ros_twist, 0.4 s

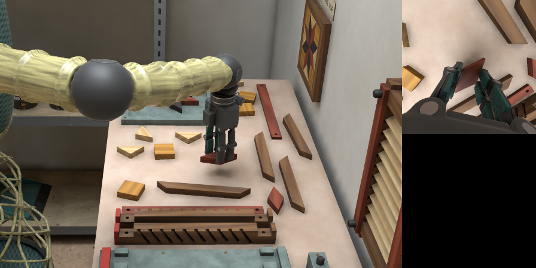R 729 -246 71, 0 0 -100, 42 -91 0, 38. Base. Camera 407 -1704 1005, 16 85 -51, 99 -16 4

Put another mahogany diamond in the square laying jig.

twist: {linear: {x: -0.036, y: 0.113, z: 0.023}, angular: {x: 0.00, y: 0.01, z: -0.70}}
gripper: {position: 0.034}
cmd_vel: {linear: {x: 0.000, y: 0.000}, angular: {z: 0.000}}
